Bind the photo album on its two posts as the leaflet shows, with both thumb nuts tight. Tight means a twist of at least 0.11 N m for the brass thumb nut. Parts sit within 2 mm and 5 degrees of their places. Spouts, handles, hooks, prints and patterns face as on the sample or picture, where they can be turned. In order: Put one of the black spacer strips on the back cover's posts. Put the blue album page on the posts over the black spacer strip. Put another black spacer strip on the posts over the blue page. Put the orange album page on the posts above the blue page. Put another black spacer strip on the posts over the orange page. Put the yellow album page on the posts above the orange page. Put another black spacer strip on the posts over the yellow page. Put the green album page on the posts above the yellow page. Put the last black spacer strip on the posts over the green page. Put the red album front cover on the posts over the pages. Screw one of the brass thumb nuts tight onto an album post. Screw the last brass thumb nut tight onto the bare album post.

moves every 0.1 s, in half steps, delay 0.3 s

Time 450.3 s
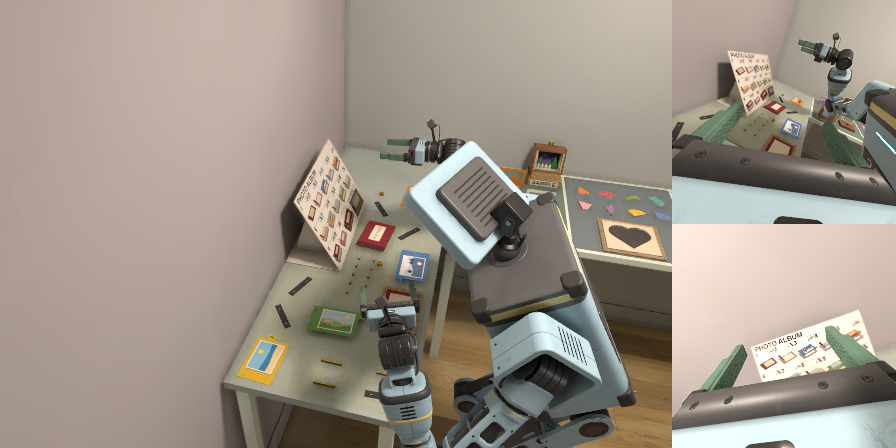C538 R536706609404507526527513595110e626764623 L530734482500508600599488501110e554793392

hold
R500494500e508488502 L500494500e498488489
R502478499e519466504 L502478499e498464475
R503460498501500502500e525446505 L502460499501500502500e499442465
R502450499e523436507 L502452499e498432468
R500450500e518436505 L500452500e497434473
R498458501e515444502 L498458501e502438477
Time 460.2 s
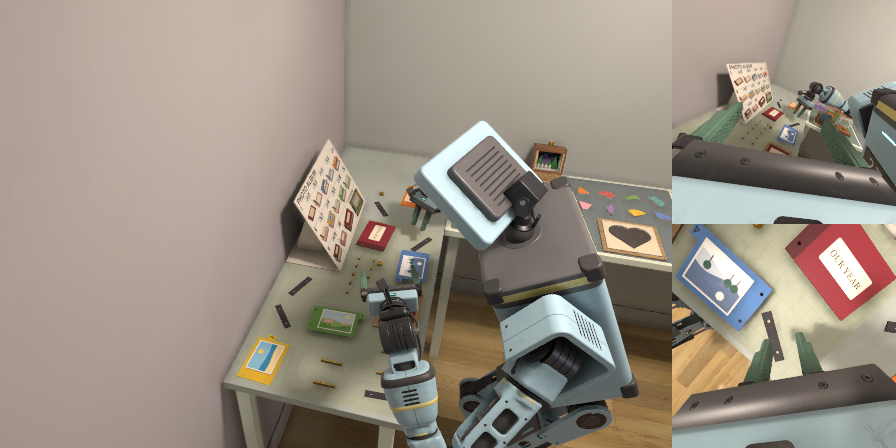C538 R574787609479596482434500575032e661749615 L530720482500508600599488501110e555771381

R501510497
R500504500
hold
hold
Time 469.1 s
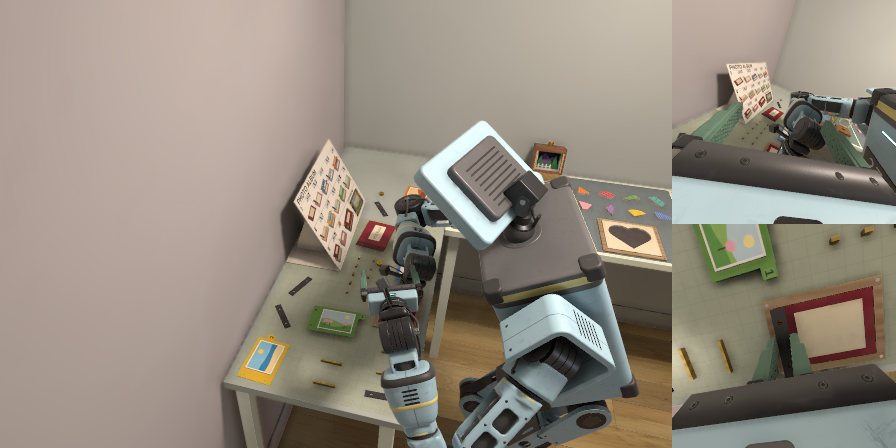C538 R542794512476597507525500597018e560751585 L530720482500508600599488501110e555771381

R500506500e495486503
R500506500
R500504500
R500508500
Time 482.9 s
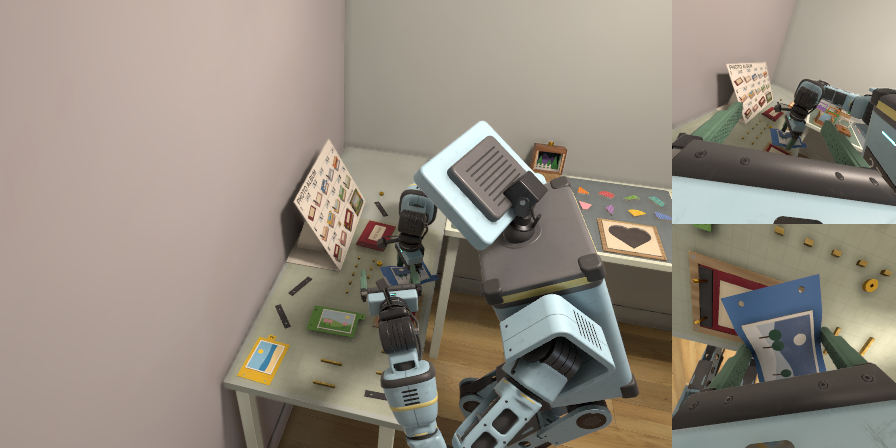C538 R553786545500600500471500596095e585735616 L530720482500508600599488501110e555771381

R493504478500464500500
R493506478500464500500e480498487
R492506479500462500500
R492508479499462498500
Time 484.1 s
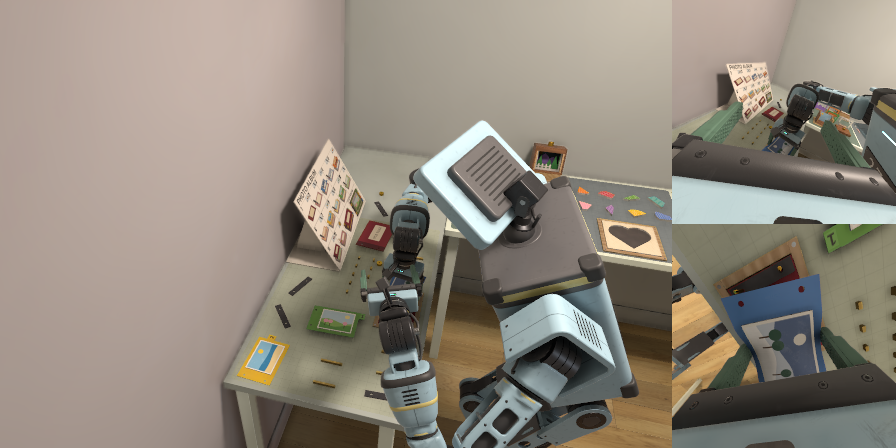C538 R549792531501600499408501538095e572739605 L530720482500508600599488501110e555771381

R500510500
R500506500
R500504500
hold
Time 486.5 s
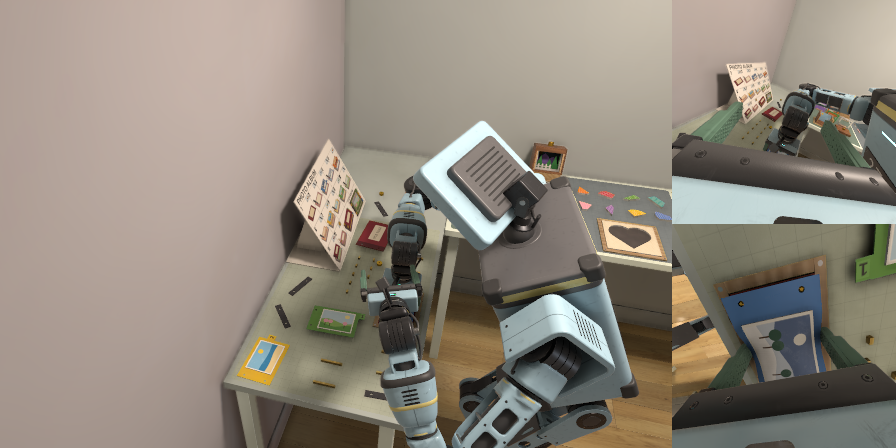C538 R548800527500600501403500525095e568742601 L530720482500508600599488501110e555771381

hold
hold
hold
hold
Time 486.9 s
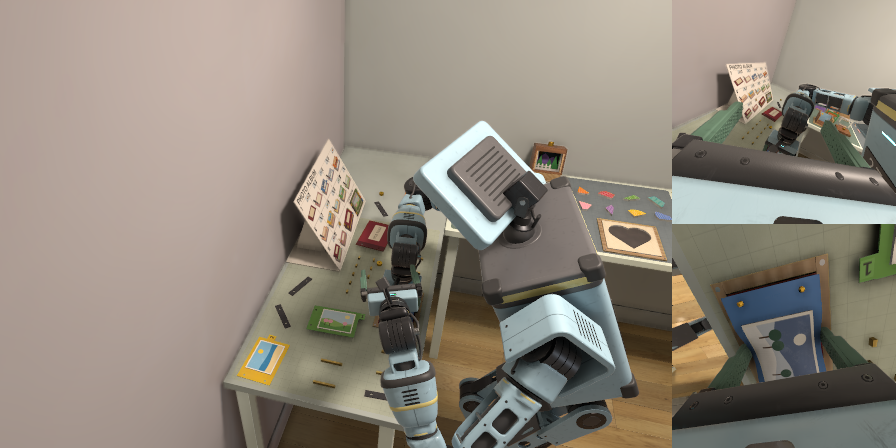C538 R548801527500600501403500525095e568743601 L530720482500508600599488501110e555771381

hold
hold
R500506500
R500512500500500500512
R500510500
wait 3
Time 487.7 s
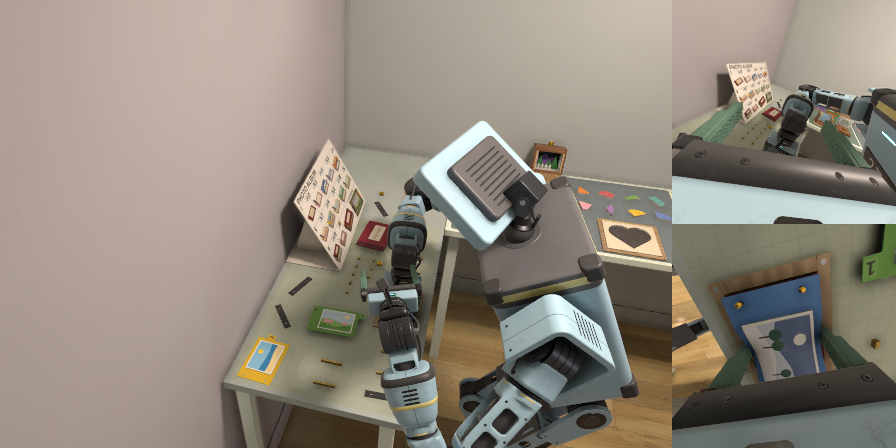C538 R548803527500600501403500525106e569744601 L530720482500508600599488501110e555771381

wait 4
R500494500 L499504498498500501500
R500486500 L500510496496502500500
R500470500 L500518493492502498500
R499454503498502501500 L500528488487502499500
R496442517491506504500 L501542483479504501500
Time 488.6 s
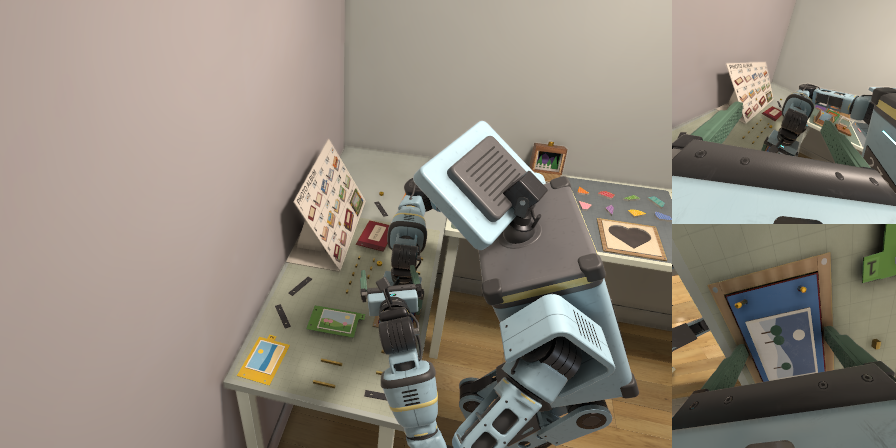C538 R548801527500600501403500525107e568743601 L530721482500509600599488501110e555771381

R492438536484514505500 L502552477473508503500
R487446561478518507500 L503562475469508503500
R484456579475520509500 L502570470466508503500
R486466585476520511500 L503574467466508503500
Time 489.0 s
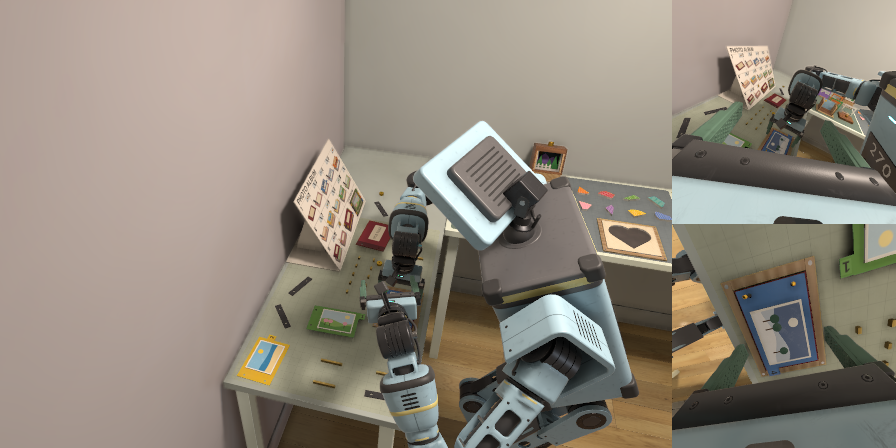C538 R547791529498600496404499528107e570739604 L530728479503521598599488500110e556770378

R484472582478518510500 L503574467464510504500
R485478569482516509500 L500574467464510504500
R488484555487512509500 L499574465464508507500
R492490536492508505500 L501572464464508507500
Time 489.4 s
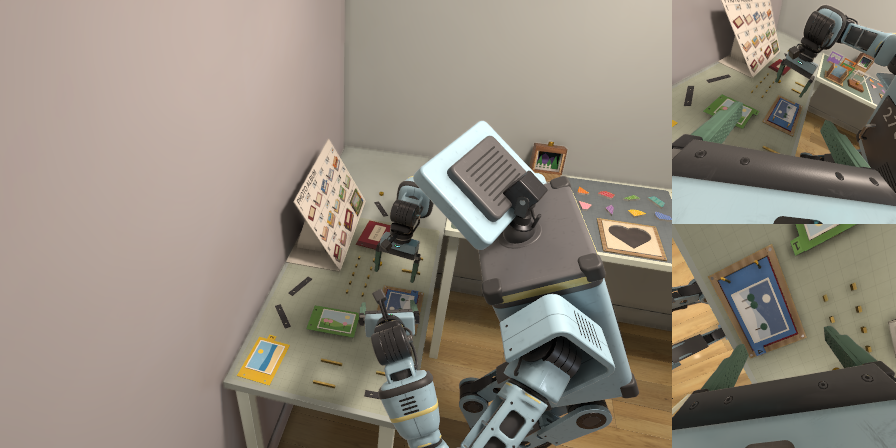C538 R543782548489597478410500544107e596732622 L531745471509547588599490495110e558765370

R495492522495506503500 L501572464464508507500
R496496512 L499572465465508508500
R497500507497502499500 L499572465465508508500
R499500503 L499570465465508508500
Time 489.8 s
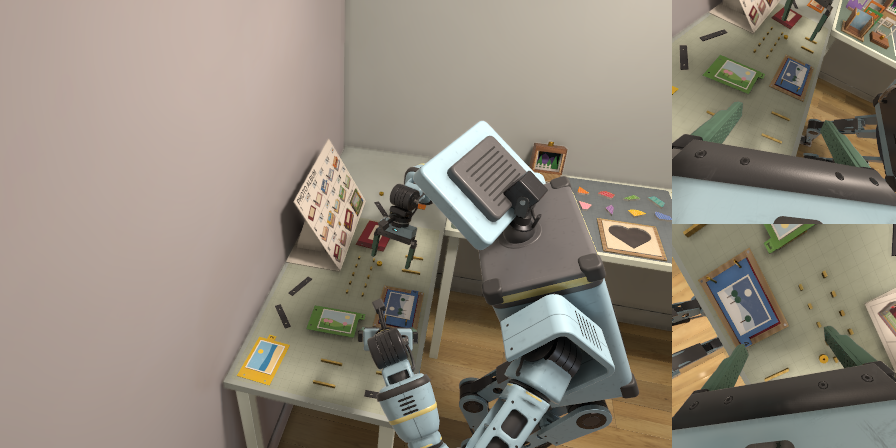C538 R541779557483594471414499550107e607729625 L531761464511569571599493491110e559761367

R501500502500500500500 L499570465466510510500
R500500500 L497570466468510509500
L499566469468508509500
L499556477472506508500
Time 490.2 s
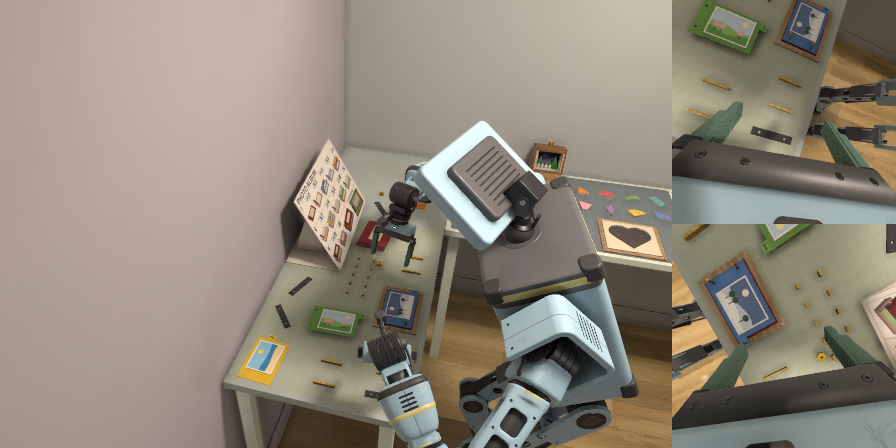C538 R541779558483594470414500551107e608729626 L531775457510584553599496487110e559760366

L499544484478506507500
L499532491486504504500
L500522496491502504500
L499514498
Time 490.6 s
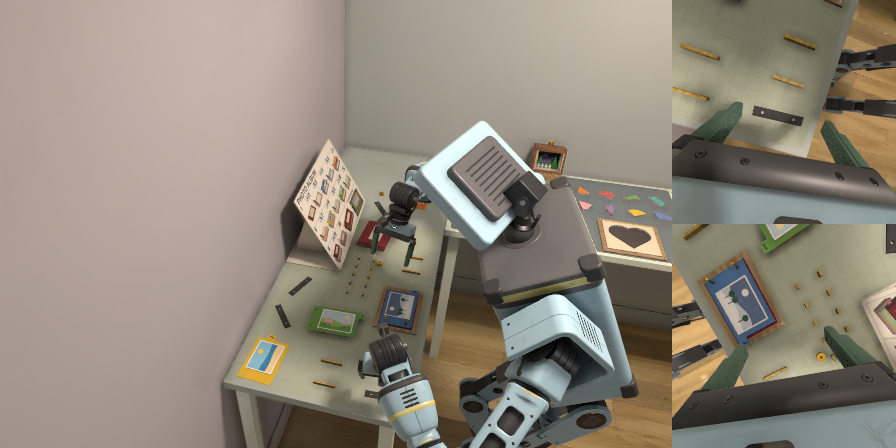C538 R541779558483594471414500551107e608729626 L530788451507594533598499481110e558760367

L500508500
hold
hold
hold
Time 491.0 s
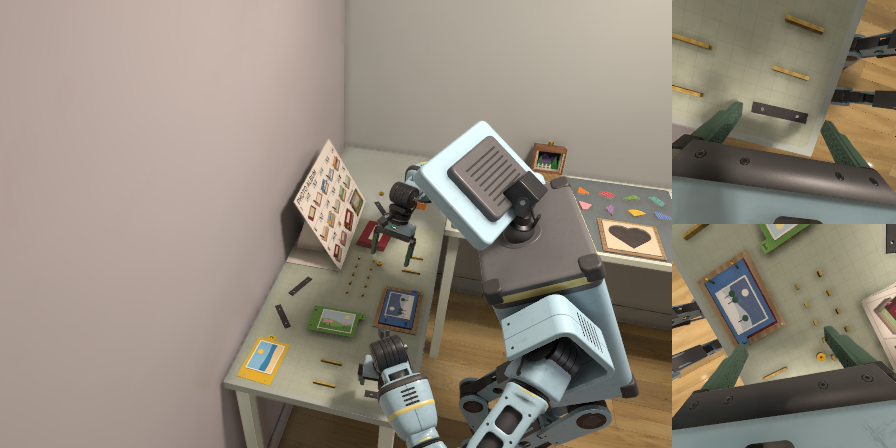C538 R541779558483594471414500551107e608729626 L530793450506596527598500480110e558761368

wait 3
L498510501
L497522502
L498532504500502500500
L498538504
L498534504
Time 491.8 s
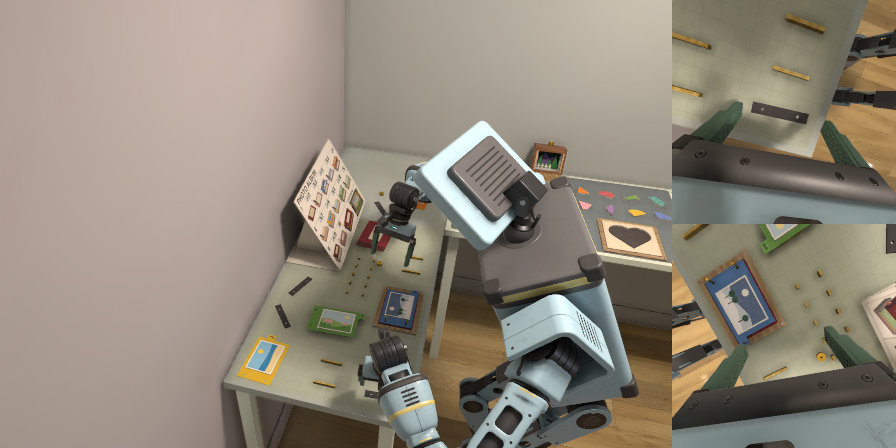C538 R541779558483594471414500551107e608729626 L530794450506596527598500480110e558762368

L498526501
L500518500
L500512500
L500506500
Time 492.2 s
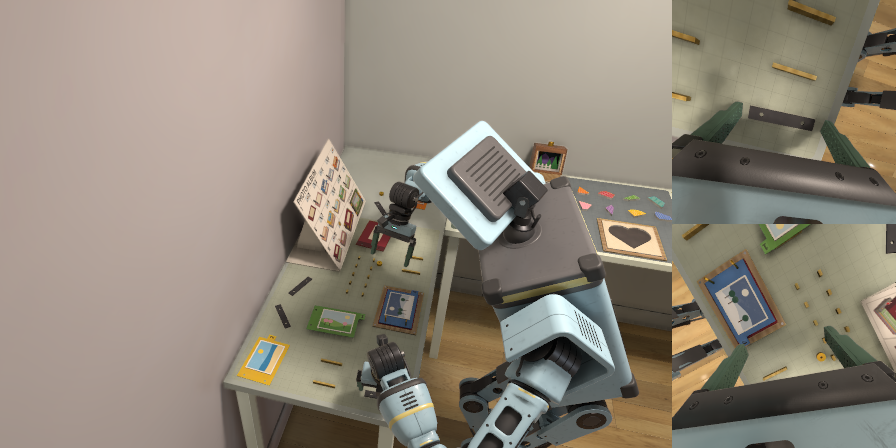C538 R541779558483594471414500551107e608729626 L530801451506596527598500479110e560765368

hold
L500502500
hold
L500502500501502502486
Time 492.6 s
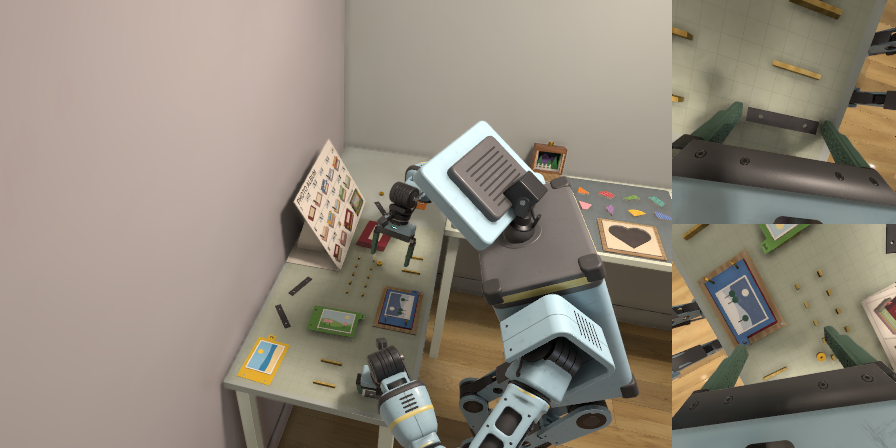C538 R541779558483594471414500551107e608729626 L530803451506596527598500479110e560765368

hold
L497502499501500502500
hold
hold
hold
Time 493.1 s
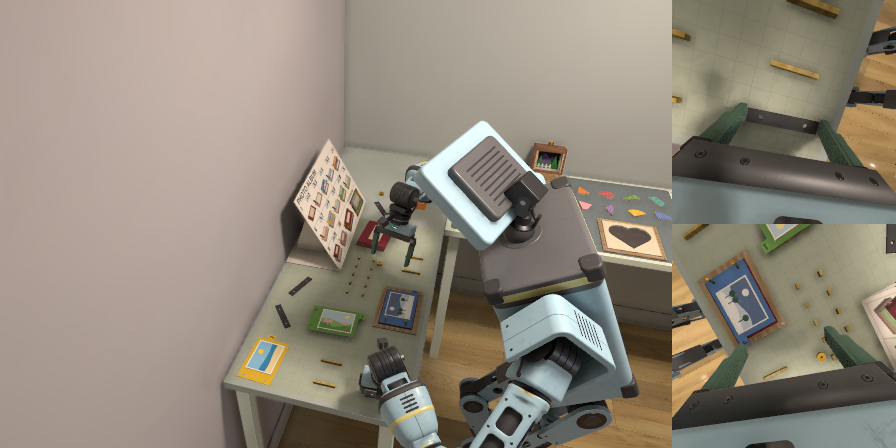C538 R541779558483594471414500551107e608729626 L530803451507596528598500478099e561765368

L500494500
L498484501
L502464506
L505450516
L510444541
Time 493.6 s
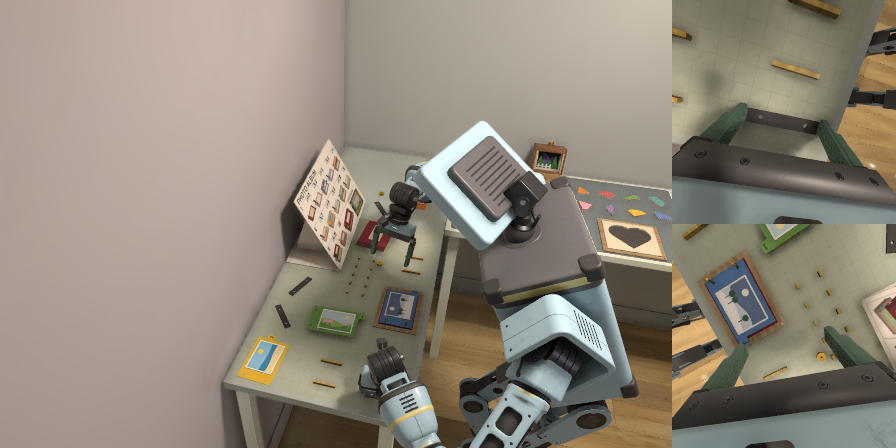C538 R541779558483594471414500551107e608729626 L530803451506596528598500478099e560765368

L516446570500502500500
L521456591
L523468602e442500592
L525476605502502499500e443488593
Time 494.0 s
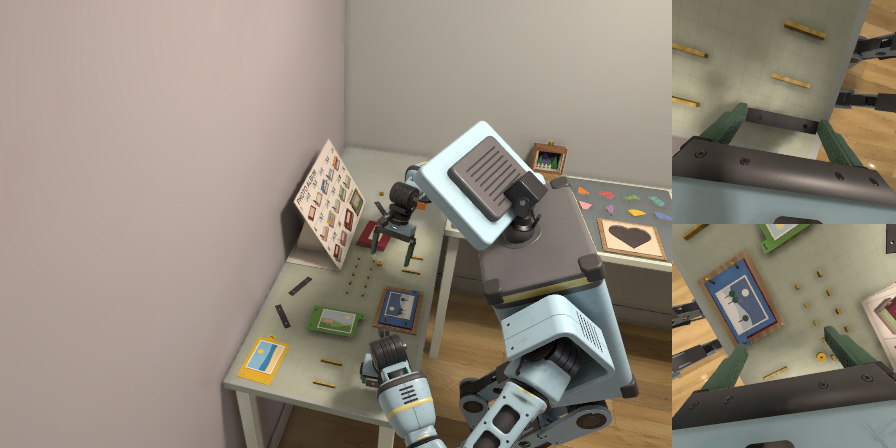C538 R541779557483594471414500551107e608729626 L531792457506596528598500478099e553764376

L526478607e450486596
L526480607e453476597
L524482608500502500500e461474599
L524492604
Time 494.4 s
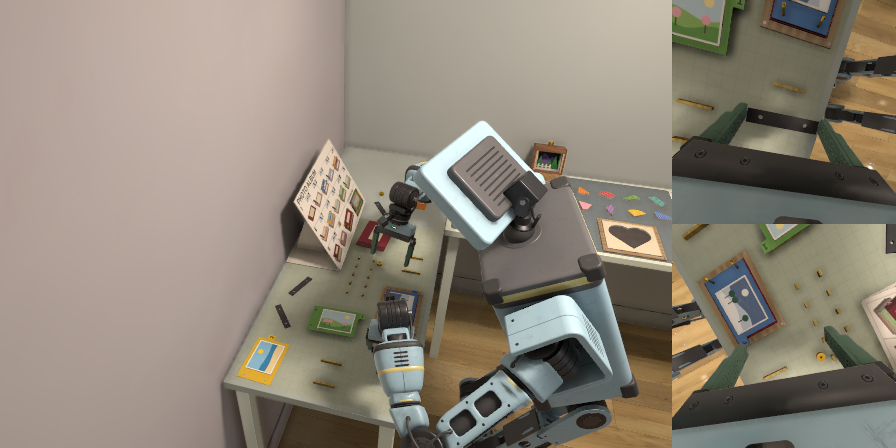C538 R541779558483594471414500551107e608729626 L536785479507596528597500477099e541763397

L523502599
L520520580502502499500
L512534556
L506536527
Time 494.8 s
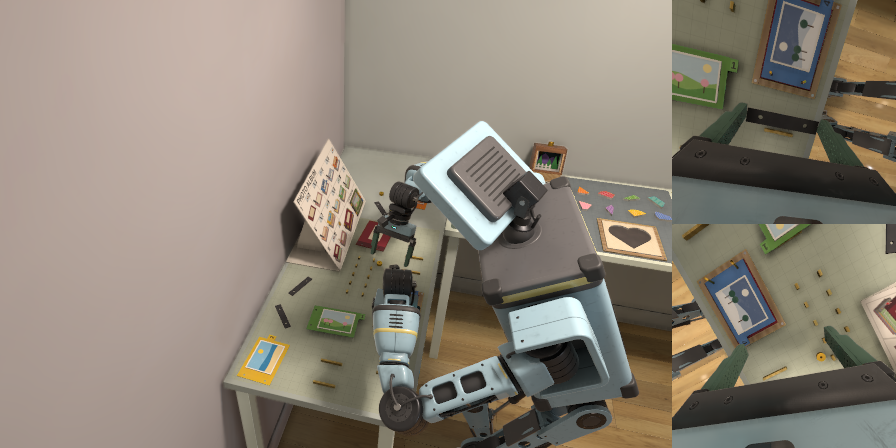C538 R541779558483594471414500551107e608729626 L541783502507596527597500476099e535759419

L504528509
L500518500
L499510498
hold
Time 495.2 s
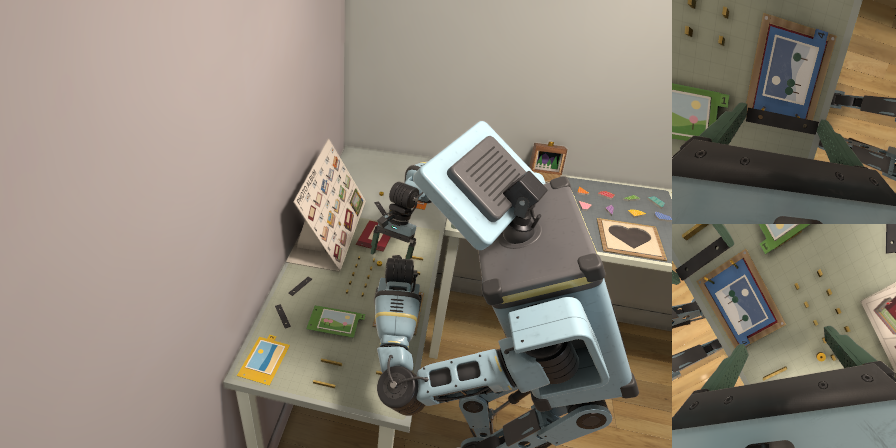C538 R541779558483594471414500551107e608729626 L544789513508596528597499475099e536762425

hold
L500500500
hold
hold
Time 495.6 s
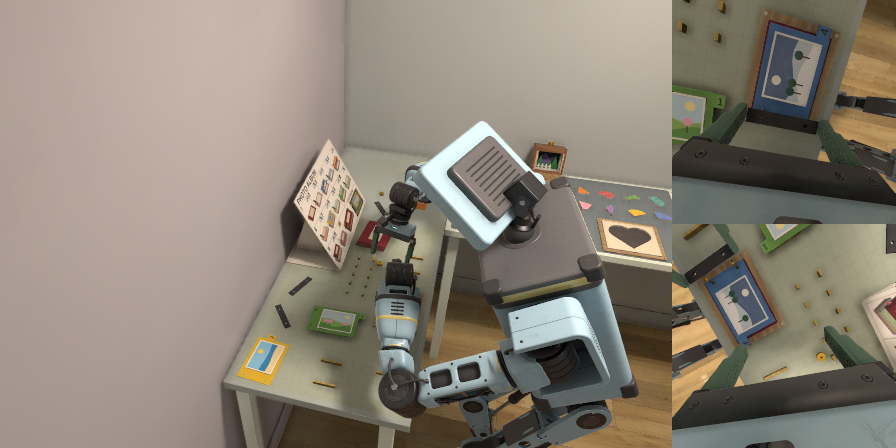C538 R541779558483594471414500551107e608729626 L544791513508596528597500475099e537762424

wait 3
L499510503500502500500
L498518504498504501500
L497518502
L498512501
L500508500
L500502500500502500500
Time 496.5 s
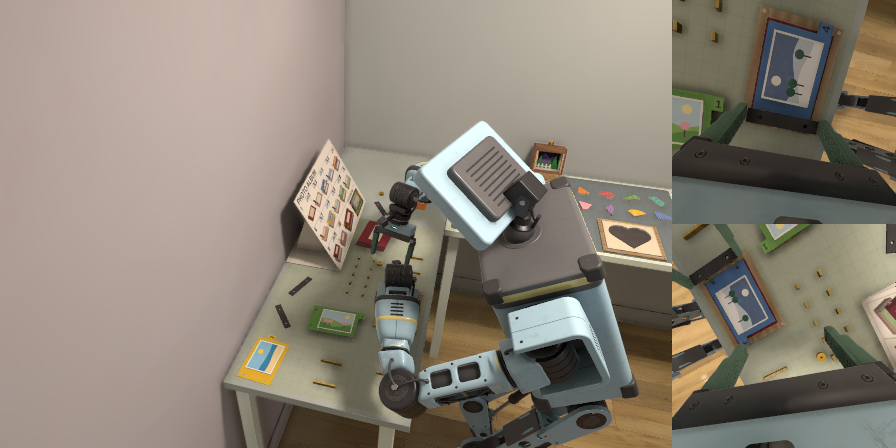C538 R541779558483594471414500551107e608729626 L544794513508596527596500473099e537763425

hold
hold
L500500500
L500502500
